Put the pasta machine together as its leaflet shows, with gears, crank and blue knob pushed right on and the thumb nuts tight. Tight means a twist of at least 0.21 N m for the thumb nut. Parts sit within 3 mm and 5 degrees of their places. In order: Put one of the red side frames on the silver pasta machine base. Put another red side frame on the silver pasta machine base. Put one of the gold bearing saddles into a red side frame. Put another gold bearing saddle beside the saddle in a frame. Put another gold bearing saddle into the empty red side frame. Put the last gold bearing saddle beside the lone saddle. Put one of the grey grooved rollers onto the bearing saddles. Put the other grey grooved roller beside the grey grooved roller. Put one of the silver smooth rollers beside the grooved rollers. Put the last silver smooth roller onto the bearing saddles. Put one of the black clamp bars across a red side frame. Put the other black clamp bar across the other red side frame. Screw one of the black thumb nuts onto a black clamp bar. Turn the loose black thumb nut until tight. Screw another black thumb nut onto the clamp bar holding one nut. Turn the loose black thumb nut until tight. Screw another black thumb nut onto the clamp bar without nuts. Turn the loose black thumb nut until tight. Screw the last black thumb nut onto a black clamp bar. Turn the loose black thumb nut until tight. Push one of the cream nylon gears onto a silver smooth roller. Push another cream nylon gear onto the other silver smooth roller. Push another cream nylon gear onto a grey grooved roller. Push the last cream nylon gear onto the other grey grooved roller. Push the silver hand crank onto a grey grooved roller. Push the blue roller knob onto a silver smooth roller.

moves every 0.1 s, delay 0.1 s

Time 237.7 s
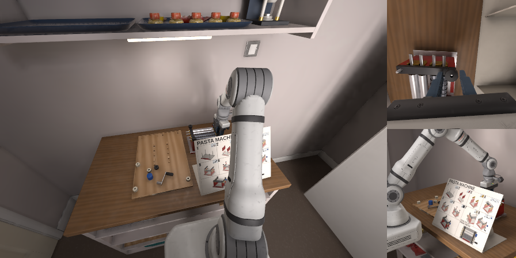C542 R539657407500600500552500415033e534542333

R500500500500441500500
R500500500500440500500
R500499499500440500500
R500499499500441500500
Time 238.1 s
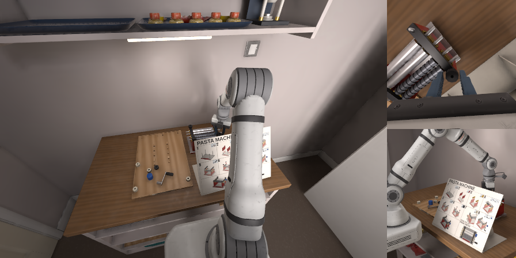C542 R539657407500600500598500482033e534542333

R500500500500441500500
R500500500500441500500
R500500500500440500500
R500499500500440500500
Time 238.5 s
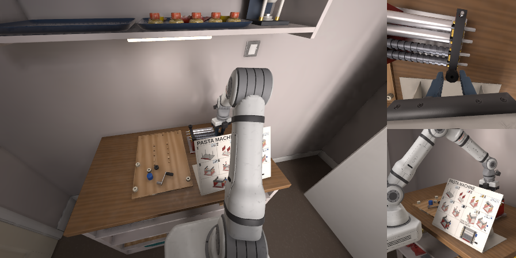C542 R539657407500600500586500552033e534542333

R501500500500441500500
R500500500500441500500
R500500500500441500500
R500499499500441500500
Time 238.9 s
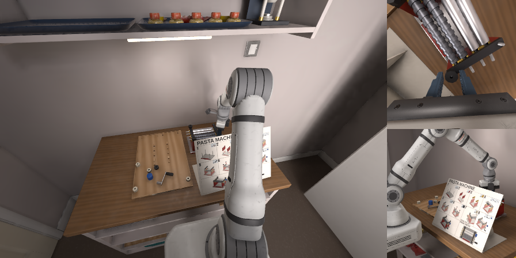C542 R539657407500600499519501598033e534542333

R500500500501441500500
R500500500501440500500
R500500500500440500500
R500499500500441500500
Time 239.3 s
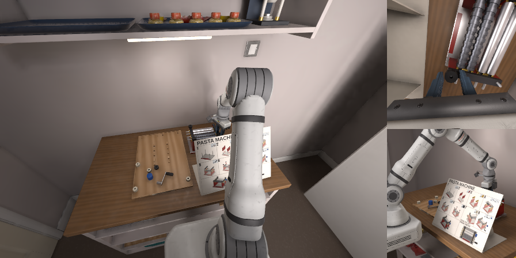C542 R539657407500600500432500573033e534542333

R500500500500449500467
R500500499500487500500
R500500499500529500500
R499500500500554500500
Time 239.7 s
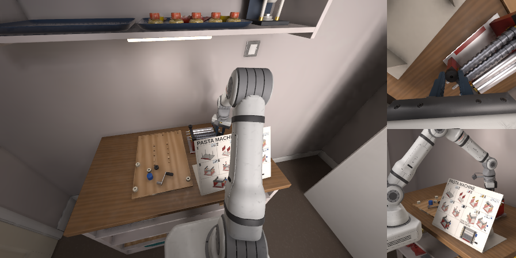C542 R539657407500600500412500548026e534542333

R499500500500559500500
R499500500500560500500
R499499500500560500500
R499499500500560500500
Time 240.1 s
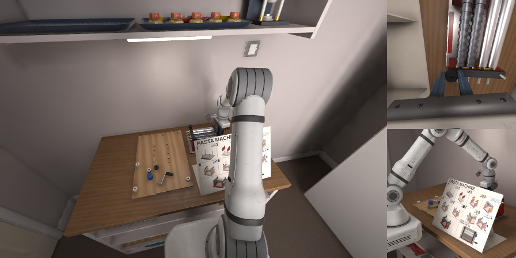C542 R539657407500600500475500597025e534542333

R499499500500560500500
R499499500500560500500
R499499500500560500500
R499499500500560500500
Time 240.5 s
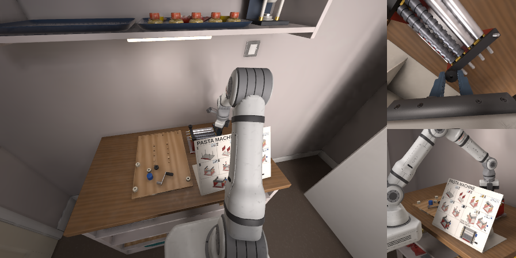C542 R539657407500600500555500584025e534542333

R499499500500560500500
R499499500500560500500
R499499500500560500500
R499499500500560500500
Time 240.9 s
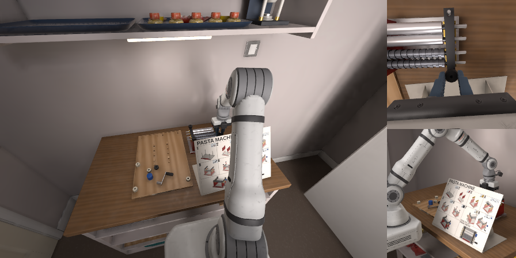C542 R539657407500600500599500515025e534542333

R499499500500560500500
R499499500501560500500
R499499500501560500500
R499499500500560500500
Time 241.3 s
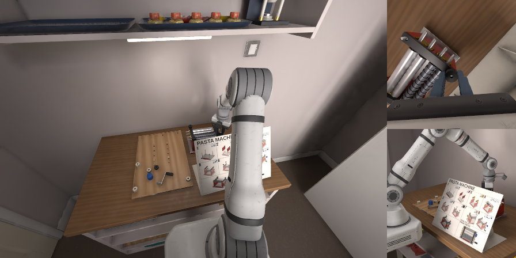C542 R539657407500600500578499437025e534542333

R499499500500560500500
R499499500500560500500
R499499500500560500500
R499499500501560500500
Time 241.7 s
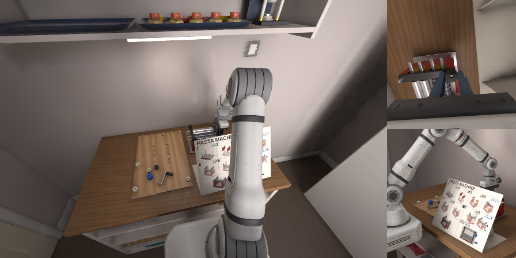C542 R539657407500600499506499400025e534542333

R499499500501557500500
R499499500500545500500
R500500500500481500500
hold
